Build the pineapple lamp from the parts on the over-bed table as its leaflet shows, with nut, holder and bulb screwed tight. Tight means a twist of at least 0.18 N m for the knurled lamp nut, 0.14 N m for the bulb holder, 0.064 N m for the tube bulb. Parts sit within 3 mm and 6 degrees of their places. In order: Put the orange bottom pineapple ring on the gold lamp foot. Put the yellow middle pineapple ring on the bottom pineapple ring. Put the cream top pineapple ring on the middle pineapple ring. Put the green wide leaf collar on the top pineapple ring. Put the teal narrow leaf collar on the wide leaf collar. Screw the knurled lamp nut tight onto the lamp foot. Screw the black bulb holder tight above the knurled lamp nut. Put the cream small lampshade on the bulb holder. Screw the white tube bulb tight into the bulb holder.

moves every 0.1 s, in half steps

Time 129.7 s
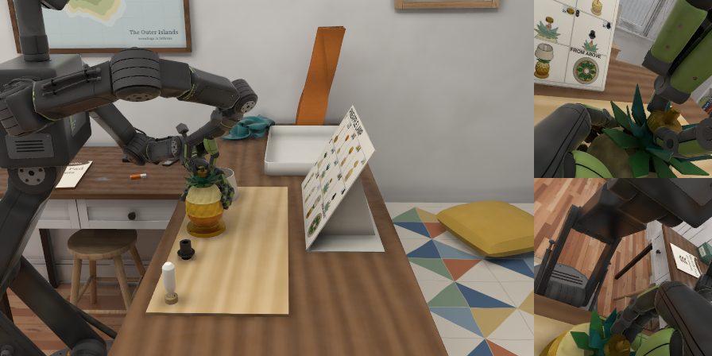C523 R460620556500600500405500532019t512529623i523564625m506564624r490543556l478542551e439551490 L461640556486547413401499515093t516510624i522404625m505401626r489402622l472407607e394639650

R494504489500520500500
R494504487500534500500t512531487
R494504487498526500500
hold
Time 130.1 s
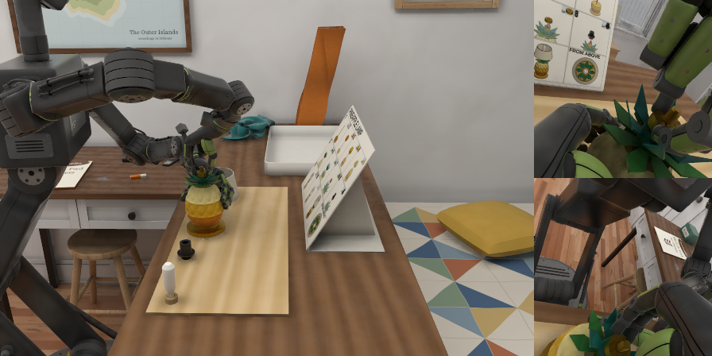C523 R459620555501600501412500547019t512529624i523564625m506564624r490543556l478542551e437551486 L460640556486547413401500515092t516510624i522404625m506401626r488401622l472407607e394639650

R496506490498504502500
R496506490
hold
R494504489498506500500
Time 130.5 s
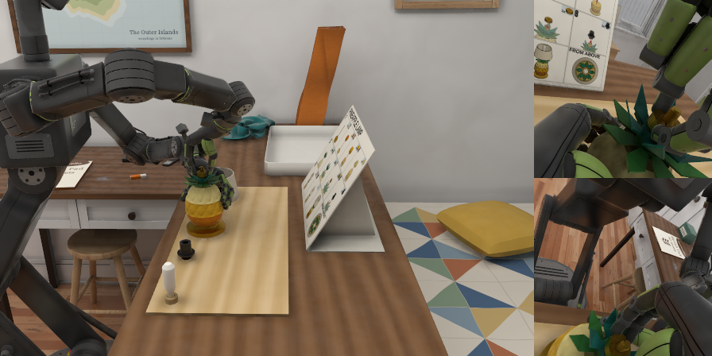C523 R459620555500600501412500548019t512529624i523564625m506564624r490543556l478542551e437551486 L461640556486547413401500515092t516510624i522404625m506401626r488402622l472407607e394639650

R494504487498522500500
R494506487498534500500
R494506487498526500500t513531487m500487494
hold
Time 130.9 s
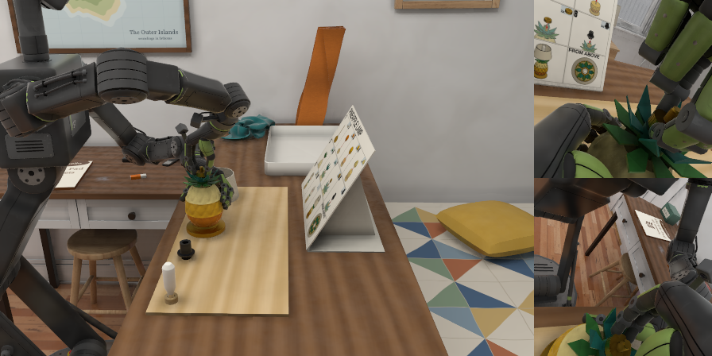C523 R459620555501600501421500562019t513530624i523564625m506564625r490543556l478542551e435550482 L460640556486547413401500515092t516510624i522404625m506401626r488402622l472407607e394639650

hold
R496506490498504500500
R497506492498522502500
R497506492498540502500
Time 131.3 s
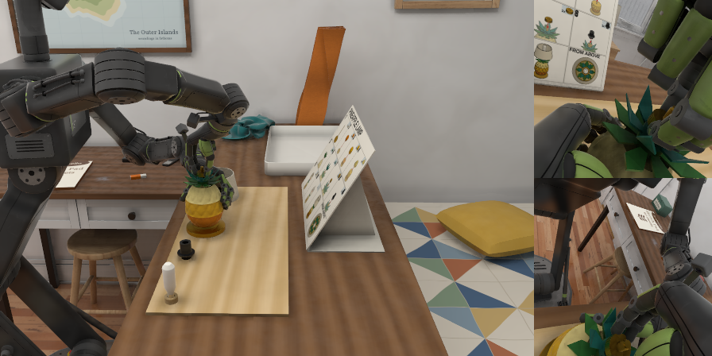C523 R459620555501600501428500570019t515530624i523564625m506565625r490543556l478542551e434550480 L461640556486547413401500515092t516510624i522404625m506401626r488402622l472407607e394639650

R497504492498550500500
R499504494498552500500e496488499
R501504496500552502500
R501504496500548502500t509529488i498486495m499485494e499486506
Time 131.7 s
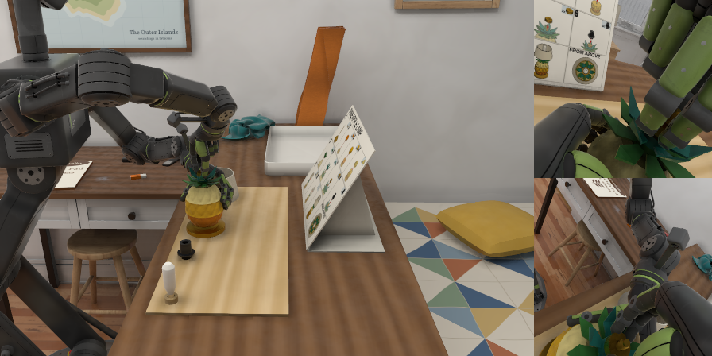C523 R460620555501600501458500591019t517531623i523565625m506565625r490543556l478542551e429550473 L461640556486547413401500515092t516510624i522404625m506401626r488402622l472407607e394638651

R499504496500530502500
R501504496500514500500
hold
R502506498 Li498522501m499511500r501505501
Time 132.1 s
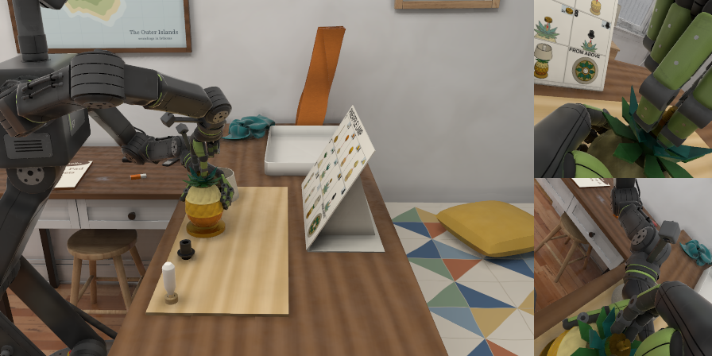C523 R459620555501600501466499594019t515531623i524565625m506565625r490543556l478542551e427550470 L461640556486547413401500515092t516510624i522404625m506401626r488402622l472407607e394638651

R502506498498506500500
R501506496498520500500
R501506496498536502500e505482517
R503506495498544502500e502484512
